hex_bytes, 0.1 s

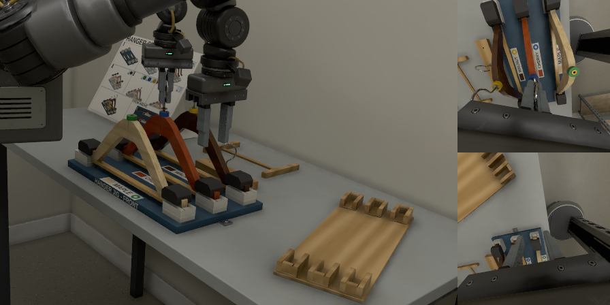R 0 316 1069, 0 100 0, -73 0 -68, 40. L -121 315 1361, 0 100 0, -96 0 -29, 3. Base. Camera 1359, 3 30 95, 100 -9 0

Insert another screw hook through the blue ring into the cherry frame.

800800800800800800A3B800800800802801A5EFF9800800800
